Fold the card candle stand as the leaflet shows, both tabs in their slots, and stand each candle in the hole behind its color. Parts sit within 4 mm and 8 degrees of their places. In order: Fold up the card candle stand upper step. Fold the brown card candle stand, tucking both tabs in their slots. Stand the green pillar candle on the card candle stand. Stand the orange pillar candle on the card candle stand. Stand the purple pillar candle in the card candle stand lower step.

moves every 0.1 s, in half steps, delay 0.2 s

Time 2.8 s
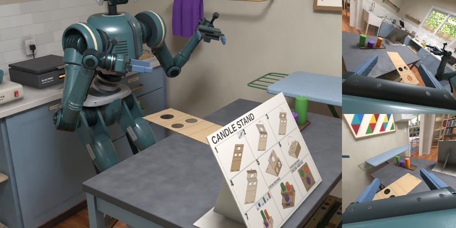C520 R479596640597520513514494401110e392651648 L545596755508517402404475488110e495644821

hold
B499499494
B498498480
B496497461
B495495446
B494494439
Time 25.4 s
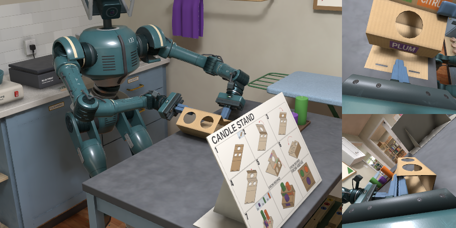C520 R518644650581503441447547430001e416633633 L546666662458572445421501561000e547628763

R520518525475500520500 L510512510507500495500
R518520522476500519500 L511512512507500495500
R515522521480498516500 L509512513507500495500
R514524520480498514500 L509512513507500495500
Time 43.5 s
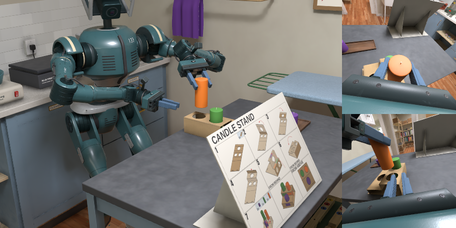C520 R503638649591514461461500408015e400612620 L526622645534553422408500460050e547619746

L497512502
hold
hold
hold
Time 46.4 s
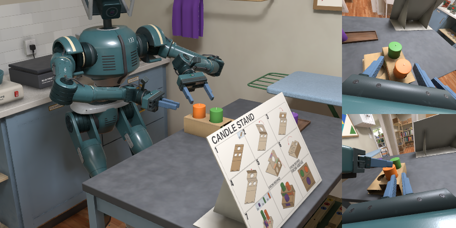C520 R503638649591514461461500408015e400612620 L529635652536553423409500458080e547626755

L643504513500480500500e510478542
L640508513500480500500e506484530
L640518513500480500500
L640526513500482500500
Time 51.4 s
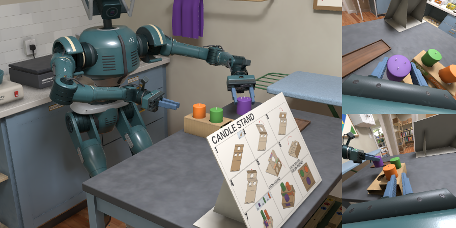C520 R503638649591514461461500408015e400612620 L564640653497553415400501504057e550618772

L425526508498532501500e497510499
L462534504
L487524502
hold
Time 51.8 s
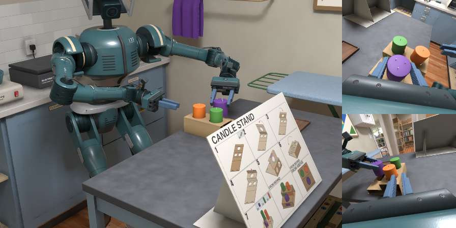C520 R503638649591514461461500408015e400612620 L543643656471553420406500535057e549620773

hold
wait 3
L500506500
L500512500
L500518500
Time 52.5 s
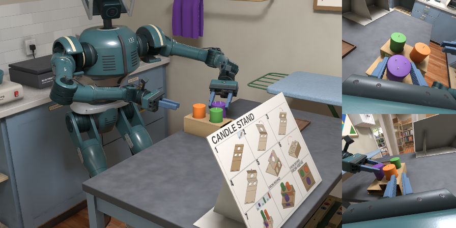C520 R503638649591514461461500408015e400612620 L542645656471553420406500535057e549621774

L499522498
L499534498
L500542500
L501534502
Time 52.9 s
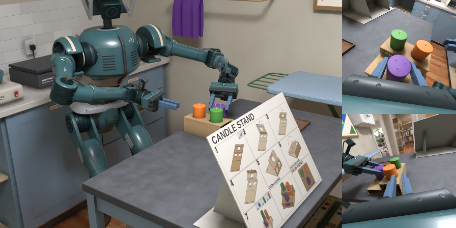C520 R503638649591514461461500408015e400612620 L542649656471553420406500535057e548622774

L500522500
L500508500
hold
hold
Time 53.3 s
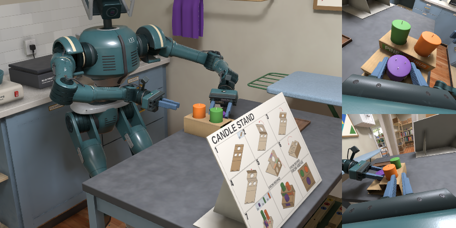C520 R503638649591514461461500408015e400612620 L542656656471553420406500535057e547625774

hold
hold
hold
L501500502
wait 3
L500500500500500500513
hold
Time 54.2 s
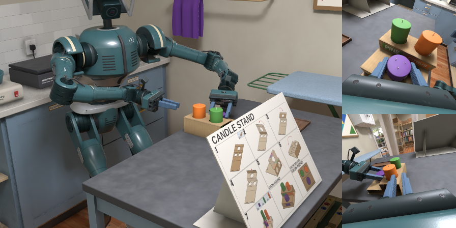C520 R503638649591514461461500408015e400612620 L542656656471553420406500535057e547625774

hold
hold
R496500498500500500535 L502490506
R489500498 L506472515
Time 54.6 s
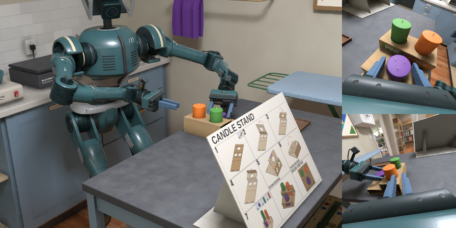C520 R503638649591514461461500408015e400612620 L542656656471553420406500535070e547625774

R480500499 L509450530
R472500498 L508434540
R469500497 L499422552
R468500495 L483418560
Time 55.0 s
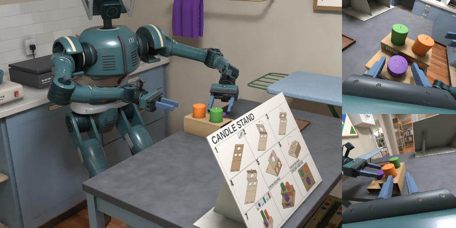C520 R500639649591514461461500408037e398612620 L544649660471553420406500535070e548622777

R471500496 L475424563
R476500497 L474438554
R486500497 L482460537
R494500499 L491482516
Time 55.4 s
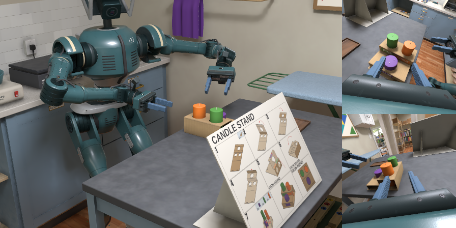C520 R494638648591514461461500408050e392612619 L541633672471553420406500534070e547613789

hold
hold
L500500500
hold
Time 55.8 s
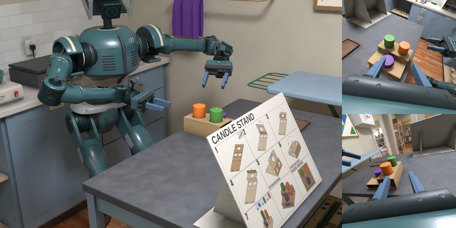C520 R492638648591514461461500408050e390612619 L539629675471553420406500535070e546610793

L500500500
hold
hold
hold
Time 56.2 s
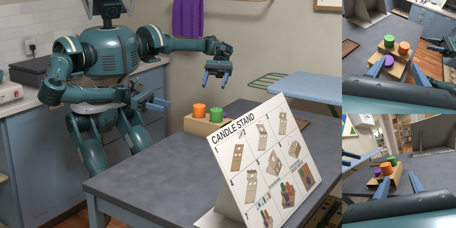C520 R492638648591514461461500408050e390612619 L539629675471553420406500535070e546610793

hold
hold
hold
hold
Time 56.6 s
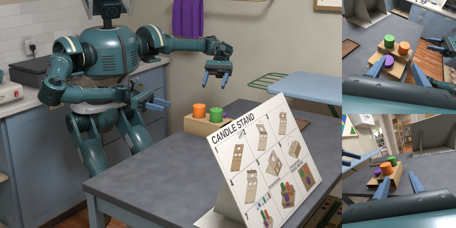C520 R492638648591514461461500408050e390612619 L539629675471553420406500535070e546610793

done
